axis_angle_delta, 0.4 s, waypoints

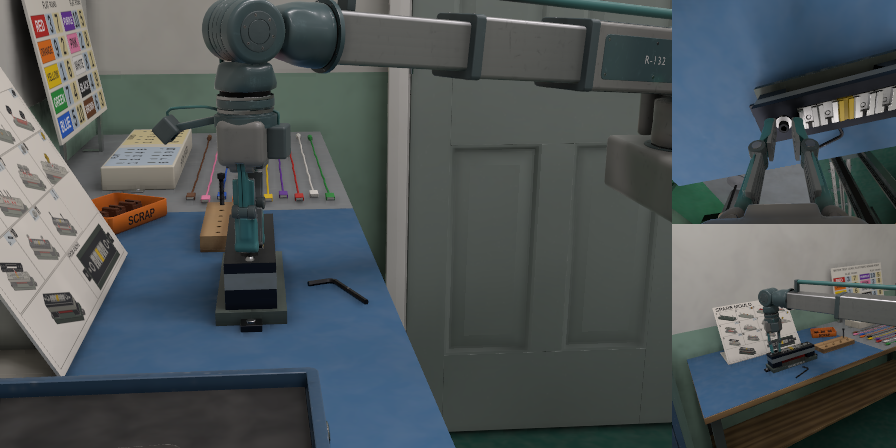R 759 378 944, 0 0 -100, -22 -98 0, 19. Base. Camera 743 1370 1217, -8 -96 -25, -100 8 0

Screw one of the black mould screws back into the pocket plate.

position: 0.0 0.0 0.0; rotation: 0.02 -0.02 1.00 0.8; gripper: 0.0
base: 0.0 0.0 0.0
